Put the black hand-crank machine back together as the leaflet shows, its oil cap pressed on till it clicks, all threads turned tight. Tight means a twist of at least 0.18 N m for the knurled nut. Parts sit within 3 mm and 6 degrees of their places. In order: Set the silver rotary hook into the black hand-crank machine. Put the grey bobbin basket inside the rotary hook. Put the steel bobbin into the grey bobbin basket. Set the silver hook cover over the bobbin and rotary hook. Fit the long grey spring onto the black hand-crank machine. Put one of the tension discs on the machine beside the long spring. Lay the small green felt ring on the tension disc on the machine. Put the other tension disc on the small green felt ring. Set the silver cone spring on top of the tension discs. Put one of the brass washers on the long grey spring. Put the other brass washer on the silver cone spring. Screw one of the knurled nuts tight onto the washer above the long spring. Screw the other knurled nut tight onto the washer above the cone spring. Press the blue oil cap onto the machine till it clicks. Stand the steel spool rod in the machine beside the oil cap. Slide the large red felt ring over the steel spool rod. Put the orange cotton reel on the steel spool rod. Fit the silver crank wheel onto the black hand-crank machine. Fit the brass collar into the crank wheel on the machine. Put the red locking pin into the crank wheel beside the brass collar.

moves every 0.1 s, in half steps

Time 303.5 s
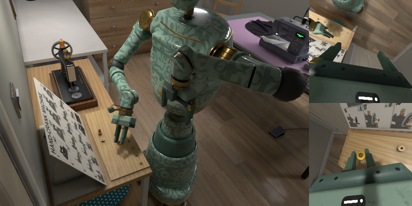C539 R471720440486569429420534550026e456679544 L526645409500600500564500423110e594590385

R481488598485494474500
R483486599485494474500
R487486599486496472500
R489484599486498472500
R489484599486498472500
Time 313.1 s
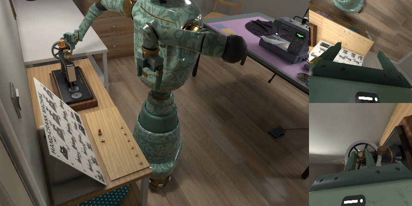C539 R362687599470501405499600501026e424630655 L502645458500600500564500423110e569590434

R505500493
R505498495
R505498495
R503500494
hold
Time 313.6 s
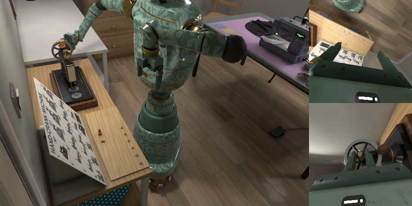C539 R363687598470501405499600501026e424629656 L502645458500600500564500423110e569590434

hold
hold
R502500498500500500510
R502500498500500500507
hold
R500498498
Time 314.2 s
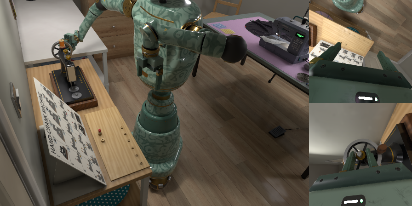C539 R363687597470501405499600501033e424630656 L502645458500600500564500423110e569590434

R503498506
R506498519
R519500539
R539500558
R562500563
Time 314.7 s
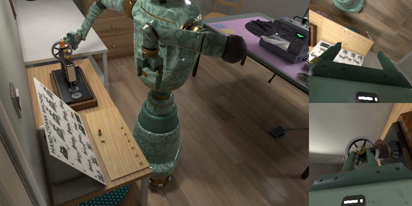C539 R368687605470501405499600501033e425627657 L502645458500600500564500423110e569590434

R585500556
R597506529502496498500
R598512493505492495500
R589518453507486491497
R575522421512480487500
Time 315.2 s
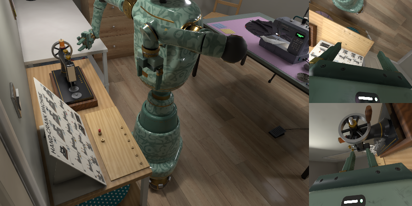C539 R391689608474505404503600505030e426617659 L502645458500600500564500423110e569590434

R565524404514476484500
R562524401516476486500
R563524404518476488500
R565524406520478489500
R565522406519482490497
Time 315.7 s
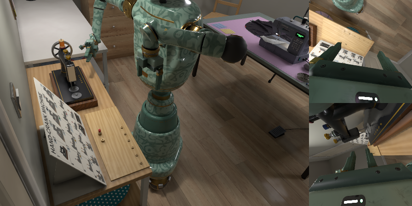C539 R408696584495521402512597521030e425617658 L502645458500600500564500423110e569590434

R567522406521484493500
R567522408523484493500
R567522408523486495500
R563524408525490495500
R557526407529494496500e493566479
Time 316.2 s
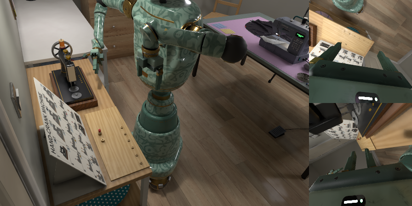C539 R426703559509540409514590541027e425626657 L502645458500600500564500423110e569590434

R547526407529498498497
R540526413529502496500
R529524431527504496500
R516516454518504498500
R507508475510502499500
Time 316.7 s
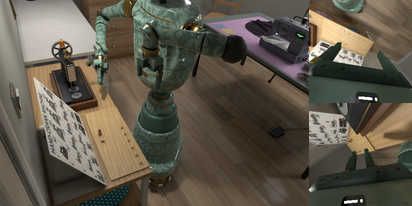C539 R435709539510560420517578560024e425648649 L502645458500600500564500423110e569590434

hold
R500502500
hold
R500500500
B501504500
